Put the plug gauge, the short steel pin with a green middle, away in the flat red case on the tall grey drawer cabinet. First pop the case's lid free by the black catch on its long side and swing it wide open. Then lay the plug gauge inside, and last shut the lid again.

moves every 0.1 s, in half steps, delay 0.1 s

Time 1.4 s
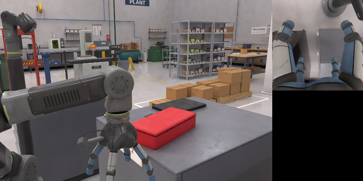C513 R486585384500600500521500598150t500414647i586500647m500586647r414500647e400544364

hold
R501494506498498500500t500506500i494500500m500494500r506500500
R502482514494492501500t500512500i489500500m500489500r511500500
R504464534488484500500t500511500i489500500m500489500r511500500
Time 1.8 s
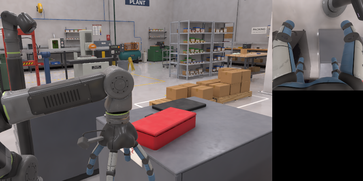C513 R486584385500600499521501598148t500418647i582500647m500582647r418500647e400544365

R505448554482474499500t500509499i490500499m500490499r510500499
R509440578478468500500t500506500i489500500m500489500r511500500
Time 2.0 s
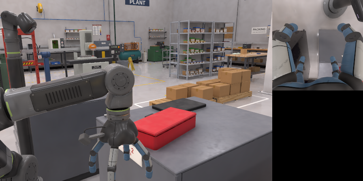C513 R487581387500600496516504599132t500426647i574500647m500574647r426500647e402542367

R510442596474464500500t500505500i489500500m500489500r511500500
R512450609471462499500t500505500i488500500m500488500r512500500
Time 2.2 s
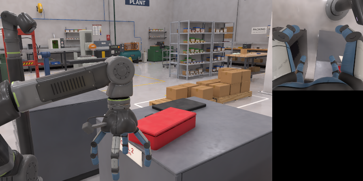C513 R487576393501599489506511599122t500430647i568500647m500568647r432500647e405539372

R511460616471460499500t500507500i489500500m500489500r511500500
R512470620471460499500t500508500i496500500m500496500r504500500
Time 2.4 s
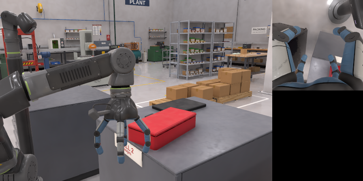C513 R488572402503598481496519598111t500433647i560500647m500560647r440500647e408535378

R512478622472460501500t500508500i495500500m500495500r505500500
R511484624472460501500t500509500
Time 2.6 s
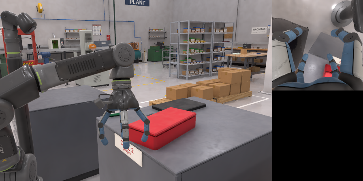C513 R490570412506596474484527595103t500439647i557500647m500557647r443500647e411532385

R511488624471460499500t500501500i493500500m500493500r507500500
R511494626471460499500t500509499i479500497m500479497r521500497e526476595
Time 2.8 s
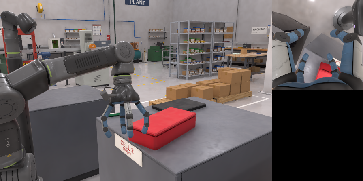C513 R491568422509594466473535590095t500444647i555500647m500555647r445500647e414530393

R513498626471460499500t500501500i501500500m500501500r499500500e520478604
R512500618473462498500t500502500i506500500m500506500r494500500e508480606
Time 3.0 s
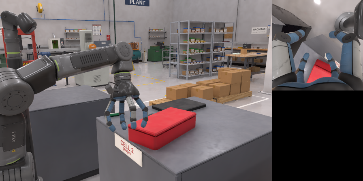C513 R492568432513591460463542583082t500447646i544500646m500544646r456500646e416528401

R509500602477466498500e509488590
R509500590482470499500
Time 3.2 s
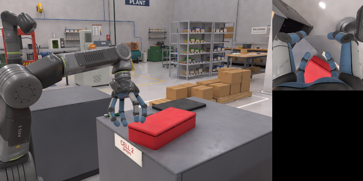C513 R493568442518587454455548575089t500446647i552500647m500551647r448500647e416526410

R508504586482472499500
R510506594480470499500
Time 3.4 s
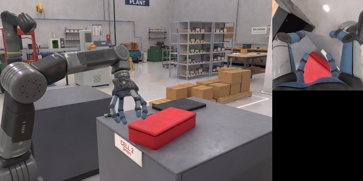C513 R494567449522585451449552568092t500446647i554500646m500554646r446500646e420527413

R511510600478468500500
R512512607476466500500
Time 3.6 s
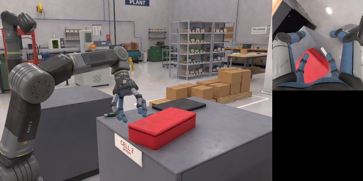C513 R494568457526582448444556560092t500446647i554500646m500554646r446500646e426529417

R513514613473464498500
R512516620473462498500e546530590
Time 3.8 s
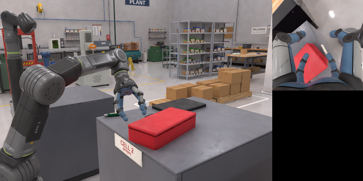C513 R496569465531578446438560550092t500446647i554500646m500554646r446500646e432532422

R512518622473460498500e523526600
R513520624471458499500e506524607
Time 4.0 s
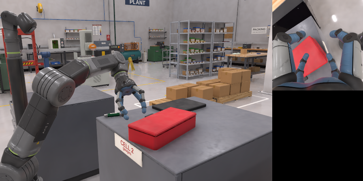C513 R497570475537573443433564539092t500446647i554500646m500554646r446500646e435534431

R515522623471458499500e500528608
R514524621471458499500e494532607
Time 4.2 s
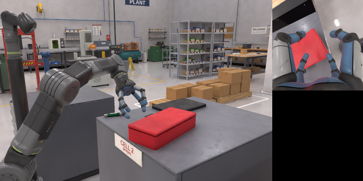C513 R498571485544569442430566525092t500446647i554500646m500554646r446500646e435537440

R516526621471460499500e487534604
R516528619471460499500e481538603
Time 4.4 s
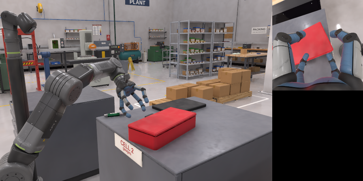C513 R500573495551564442427568511092t500446647i554500646m500554646r446500646e435540448

R518530619471458499500e482544596
R520534616471458499500
